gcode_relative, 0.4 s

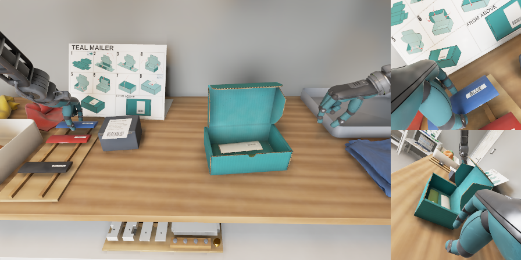R -136 -254 126, 14 21 -97, 55 79 26, 14, tips 15 27 124, 15 67 125, 7 43 74, -10 40 66. L 334 446 43, 0 0 -100, -91 41 0, 26, tips 15 -19 124, 15 -76 125, 6 -44 67, -10 -41 59. Base. Camera -486 324 471, 76 -33 -55, -41 -91 -1

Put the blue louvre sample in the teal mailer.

T1 G91 G1 X0.0 Y0.0 Z0.0 A0.0 B0.0 C0.0 S13.9
T2 G91 G1 X-24.7 Y-30.1 Z57.8 A0.2 B-0.1 C1.3 S11.2
